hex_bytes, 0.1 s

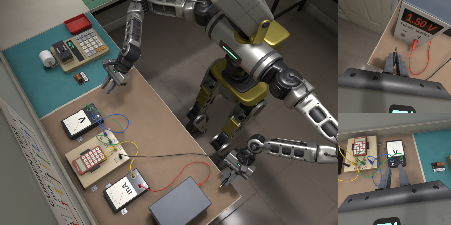R -264 989 632, -60 71 -36, -62 -13 77, 21. L 242 1082 256, -44 76 -48, -74 0 67, 10. Base. Camera 1182, 1 89 46, 100 -1 0

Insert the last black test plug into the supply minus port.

8038057FC800800800CEC8228178E379B803879FEF800800800
